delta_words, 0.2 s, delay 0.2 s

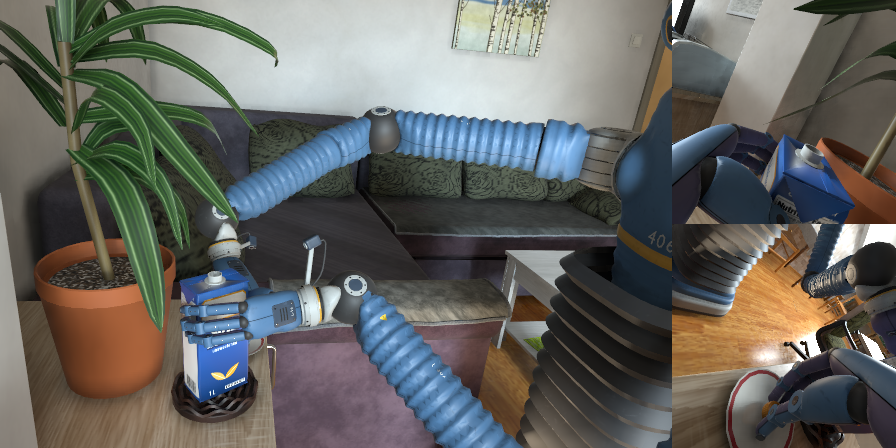R -155 533 833, -12 99 -13, 72 0 -70, 22, tips 16 26 145, 23 62 143, 6 63 142, -11 57 138. L -175 393 679, -91 27 32, 37 14 92, 100, tips 14 37 134, 24 -78 144, 6 -79 145, -12 -80 139. Camera 558, 3 33 95, 100 -9 0

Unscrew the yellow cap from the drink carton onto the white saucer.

R right 0 close 15t502517499i498489496m500492496 L left 1 down 1 tipaway 0 open 16t500499500i500475500m500476501r500476500
